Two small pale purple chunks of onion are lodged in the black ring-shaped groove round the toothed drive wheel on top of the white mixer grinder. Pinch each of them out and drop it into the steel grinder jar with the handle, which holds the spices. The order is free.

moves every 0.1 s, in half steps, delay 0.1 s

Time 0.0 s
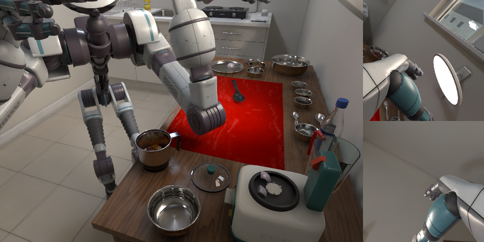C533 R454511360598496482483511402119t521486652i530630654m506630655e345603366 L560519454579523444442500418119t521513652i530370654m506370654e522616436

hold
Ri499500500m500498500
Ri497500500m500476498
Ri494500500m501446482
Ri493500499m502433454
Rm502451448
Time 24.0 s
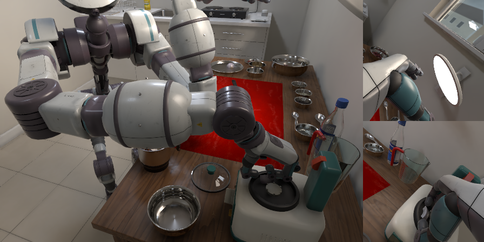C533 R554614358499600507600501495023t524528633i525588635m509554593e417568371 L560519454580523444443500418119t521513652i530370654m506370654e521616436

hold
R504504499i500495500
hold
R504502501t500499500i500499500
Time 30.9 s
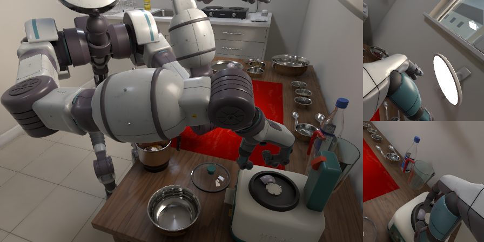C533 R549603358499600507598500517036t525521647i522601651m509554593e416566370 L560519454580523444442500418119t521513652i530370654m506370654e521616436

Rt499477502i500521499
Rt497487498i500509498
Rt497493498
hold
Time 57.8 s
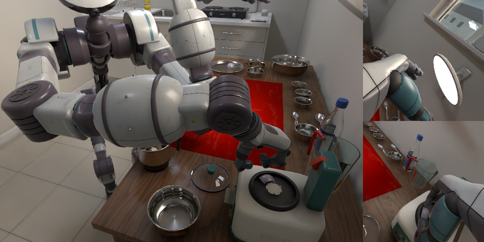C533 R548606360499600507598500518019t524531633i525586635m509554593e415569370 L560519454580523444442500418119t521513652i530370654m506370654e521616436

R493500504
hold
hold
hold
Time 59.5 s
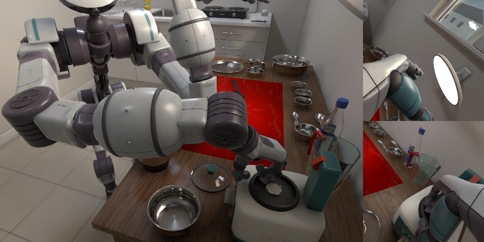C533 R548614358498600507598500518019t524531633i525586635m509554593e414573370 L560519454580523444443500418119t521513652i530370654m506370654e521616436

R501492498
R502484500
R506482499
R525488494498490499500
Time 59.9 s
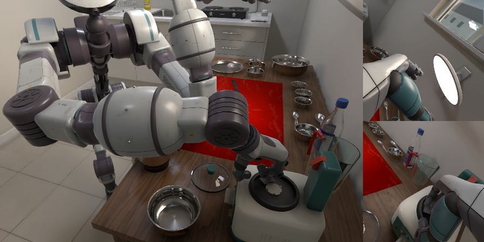C533 R548612358498600507598500518019t524531633i525586635m509554593e415572370 L560519454580523444443500418119t521513652i530370654m506370654e521616436

R545496489500482498500
R544502494500484500500e570490537
R528504495e538482522
R507500496498498500500
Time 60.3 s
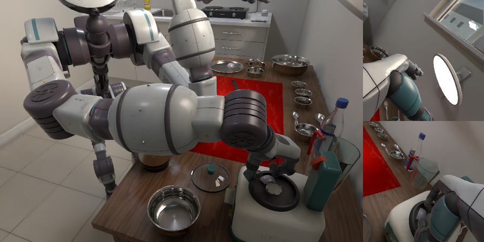C533 R555611356498600507596500527019t524531633i525586635m509554593e425571376 L560519454580523444443500418119t521513652i530370654m506370654e521616436

R500498498 L496498501
hold
hold
hold
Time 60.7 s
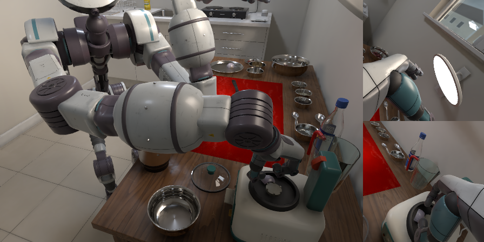C533 R556611356498600507596500528019t524531633i525586635m509554593e427569377 L560519454580523444443500418119t521513652i530370654m506370654e521616436

hold
hold
L500500500
R500500498
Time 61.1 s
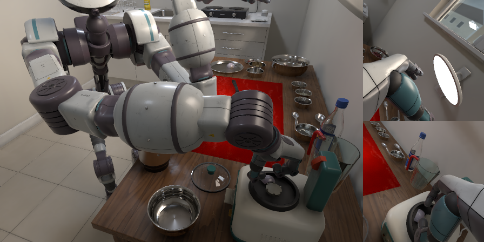C533 R556611356498600507596500528019t524531633i525586635m509554593e427569377 L560519454580523444443500418119t521513652i530370654m506370654e521616436

hold
hold
hold
hold
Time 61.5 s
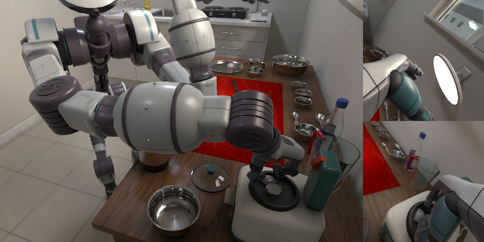C533 R556611355498600507596500528019t524531633i525586635m509554593e427569377 L560519454580523444442500418119t521513652i530370654m506370654e521616436

hold
hold
R498506499500506500500
R498512499500512500500
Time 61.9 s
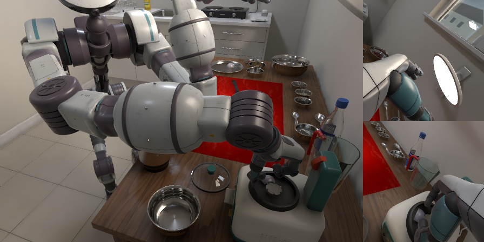C533 R556611356498600507596500527019t524531633i525586635m509554593e427569377 L560519454580523444442500418119t521513652i530370654m506370654e521616436

R498516499500512500500
R500514498500510500500
R500514498
R500512500
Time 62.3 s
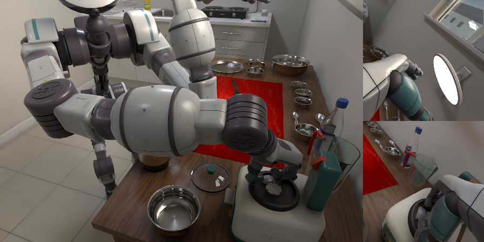C533 R555614355498600507598500519019t524531633i525586635m509554593e424570375 L560519454580523444442500418119t521513652i530370654m506370654e521616436

R500510500
R500506500
R500506500
hold
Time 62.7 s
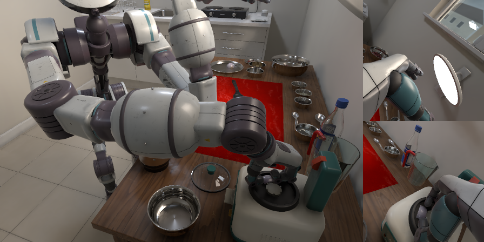C533 R555615355498600507598500519019t524531633i525586635m509554593e424571375 L560519454580523444442500418119t521513652i530370654m506370654e521616436

Rt500500501
hold
R500506500
hold
Rt500501500i500499500
R500504500501500496500m500500499
R500502498t500504499i500497499m500500497
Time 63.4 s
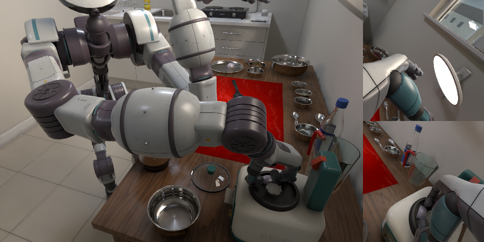C533 R555615355498600507598501519018t524531633i525585635m509554593e424571375 L560519454580523444442500418119t521513652i530370654m506370654e521616436

R500504498501500494500t501506498i501494498m500499496
R500504500501500494500t500506498m500499496
R500504500t500504499m500500496
R500506498t499496502i499503502m500501503
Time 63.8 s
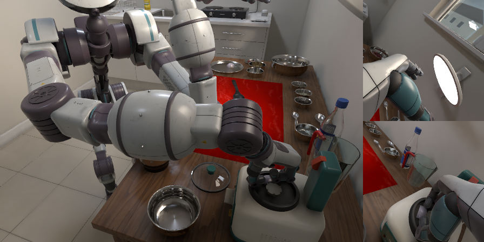C533 R555615355502600507598497520009t524537631i526580633m509554589e422572374 L560519454580523444442500418119t521513652i530370654m506370654e521616436

Ri499504502
Rt499493503i499504502
hold
Rt500494503
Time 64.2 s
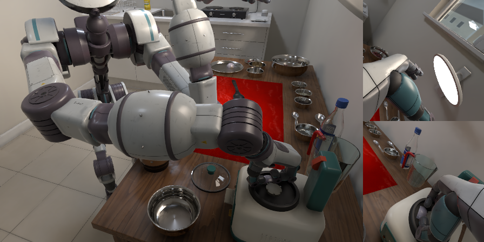C533 R556615355502600507598497520014t524535632i525583635m509555592e422573374 L560519454580523444443500418119t521513652i530370654m506370654e521616436

Rt500494502
hold
hold
Rt501495502
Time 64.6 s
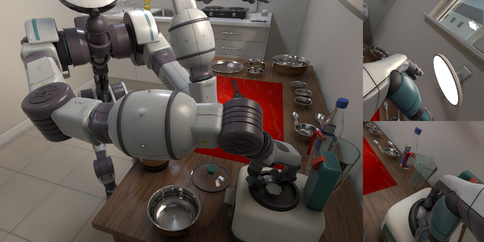C533 R556615355501600507598497520016t524533633i525584635m509555592e422572374 L560519454580523444443500418119t521513652i530370654m506370654e521616436

hold
Rt501495501i500499500
R498508499t500501500i500496500
R500506498502500500500t500503500
Ri500496500
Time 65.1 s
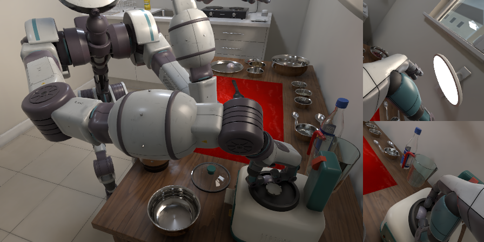C533 R556615355501600507598497520015t524533633i526582635m509555592e423572374 L560519454580523444442500418119t521513652i530370654m506370654e521616436

R502506500500500500500t500504500i500498500
Rt500499500
R500506500500500502500t500500499i500498499m500500499
Rt501501499i501497499m500499496
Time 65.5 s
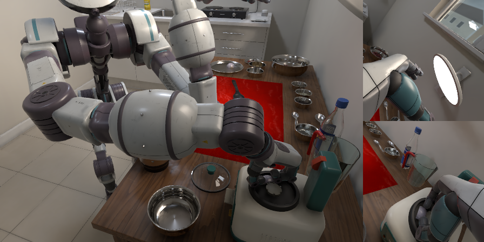C533 R556615355501600507598498520012t524535633i526579635m509555592e423572374 L560519454580523444442500418119t521513652i530370654m506370654e521616436

hold
Rm500500496
Rt500501500m500500496
Rt500502500i500497499m500500496
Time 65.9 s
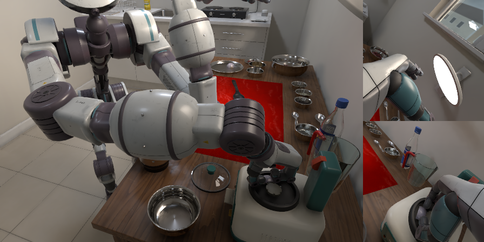C533 R556615355500600508598498520010t525536632i527578635m509554588e424572375 L560519454580523444442500418119t521513652i530370654m506370654e521616436

Rm500500496
Ri500497499m500500496
Ri500497500
Ri500498500m500501498
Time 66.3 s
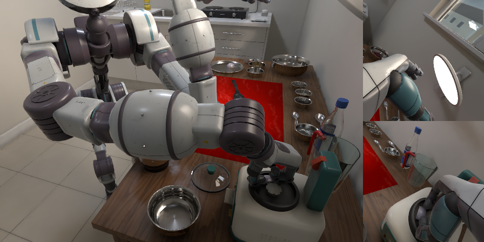C533 R556615355500600508598498520009t524536632i527577634m509554583e423572375 L560519454580523444442500418119t521513652i530370654m506370654e521616436

hold
Rt500500501m500501501
Ri500500501m500500502
Rt500499501m500499503
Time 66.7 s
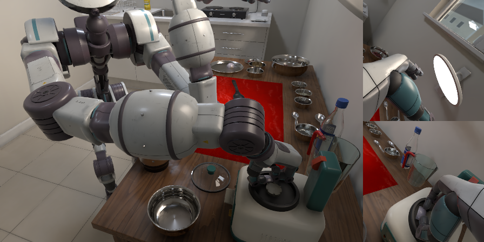C533 R556615355500600508598498520009t524537632i527576634m509555582e423572375 L560519454580523444442500418119t521513652i530370654m506370654e521616436

R500504500t500498501i500501501m500499503
R500496500t500496501i499505501m500500505
R498484500498502500500t500495500i498510501m500500507
R496468501494502499500t500492501i499511500m500500507e490474492
R491458504492502500500i499508500e483466490
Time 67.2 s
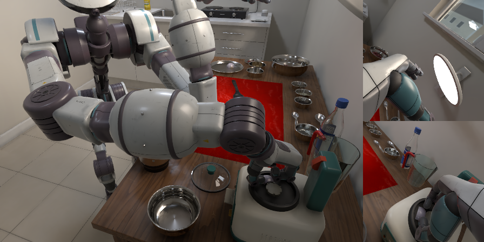C533 R556614355500600507598499519014t524533633i526581635m509554588e423571374 L560519454580523444442500418119t521513652i530370654m506370654e521616436

R487454505490502500500t500497500e474464488
R486466503492502500500
R492484502
hold
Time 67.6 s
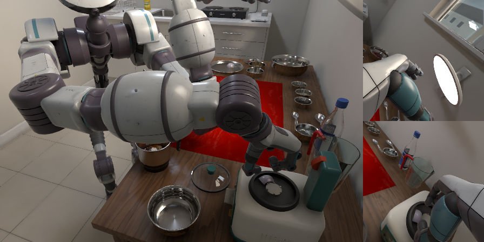C533 R553606356500600501598500518024t524527633i525589635m509554593e419565372 L560519454580523444442500418119t521513652i530370654m506370654e521616436

R500500500500500500500
hold
hold
hold
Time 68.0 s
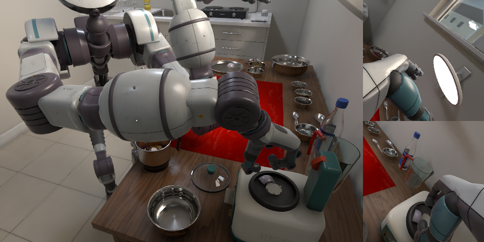C533 R553605356500600500598500518023t524528633i525589635m509554593e418564372 L560519454580523444442500418119t521513652i530370654m506370654e521616436

hold
R502502500
R502500501
R502500501
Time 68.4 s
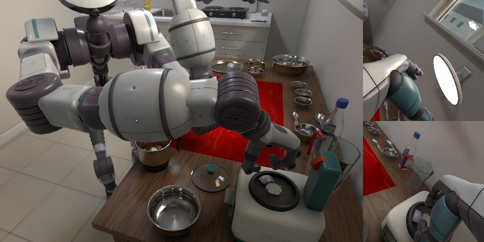C533 R553605356500600500598500518023t524528633i525589635m509554593e419565372 L560519454580523444442500418119t521513652i530370654m506370654e521616436

hold
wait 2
Rt500498504i499503505
Rt500488514i497515515
Rt502477520i497530518
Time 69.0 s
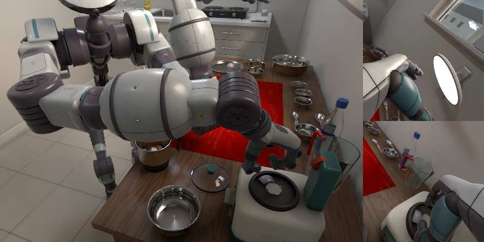C533 R553605356500600500598500518026t524526636i524591639m509554593e419565372 L560519454580523444442500418119t521513652i530370654m506370654e521616436

Rt501466515i498534511
Rt498472505i500520503
Rt496483499i500508499
Rt496492498i500503499
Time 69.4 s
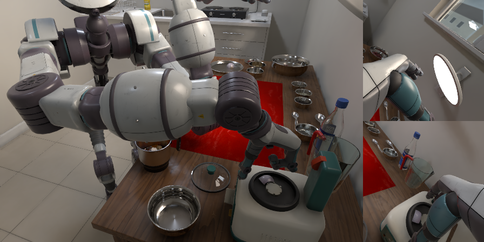C533 R553605356500600500598500518078t524491653i521626654m509554593e419565372 L560519454580523444442500418119t521513652i530370654m506370654e521616436

Ri500504499
hold
Rt500501500i500498500
R500500500500498500500t500504501i500495501
